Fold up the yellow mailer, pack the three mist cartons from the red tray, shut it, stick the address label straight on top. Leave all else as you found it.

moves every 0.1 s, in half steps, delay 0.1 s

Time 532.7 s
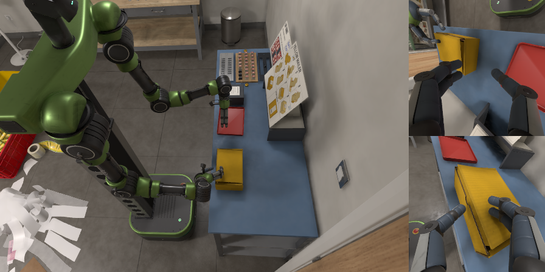C557 R487814401552552568585462464041t500471645i512528647m488529647e390752358 L501799466496576435504565576053t500535646i512466647m488466647e418750472

R492504498
R491484496
R488474491497494495500
R491468486492484484500m500501500
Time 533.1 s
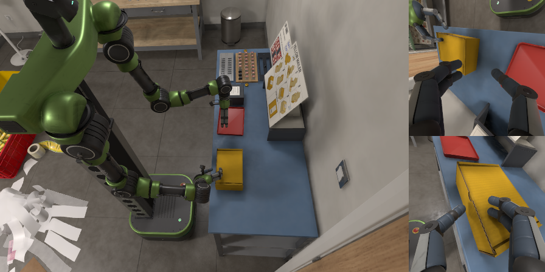C557 R485816401552552568585462464039t500471645i512528647m488525646e390752358 L501799466496576435504565576053t500535646i512466647m488466647e418750472

R496472481485474470500m500503501
R500476475478466462500m500504501
R500480473475462457500
R500480473476458455500
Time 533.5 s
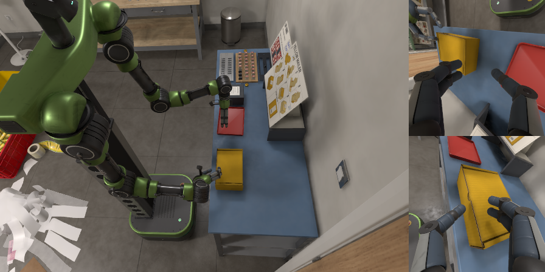C557 R484812398550550570583449477040t500471645i512528647m488527647e388752358 L501799466496576435504565576053t500535646i512466647m488466647e418750472

R500482473474458455500
R502480474474458453500
R500480473474460453500
R500480473474460453500
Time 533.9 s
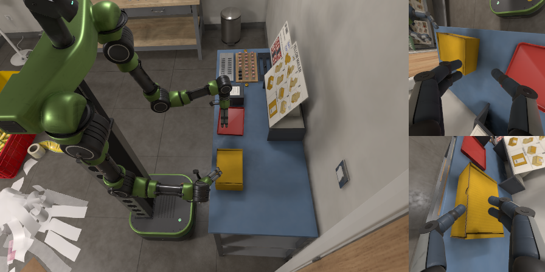C557 R485809394546548575569427505040t500471645i512528647m488528647e387752359 L501799466496576435504565576053t500535646i512466647m488466647e418750472

R500480475474460455500
R502480476474458455500
R502480476474458455500
R502480474474458455500
